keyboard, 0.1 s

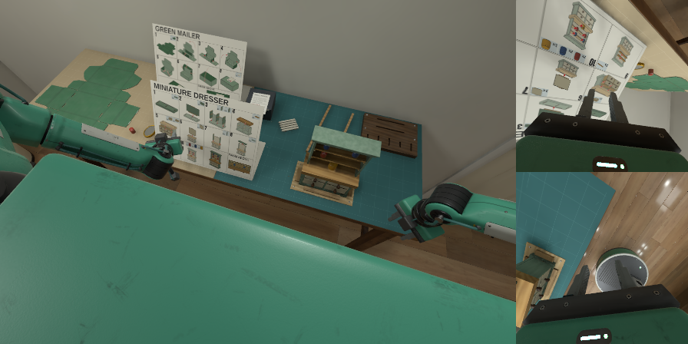R 423 705 183, 0 100 1, 37 1 -93, 50. L -325 703 515, -16 52 84, -98 0 -18, 28. Base. Camera 852, 0 88 47, 100 0 0

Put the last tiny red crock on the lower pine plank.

L> a28 f3 w9 q2
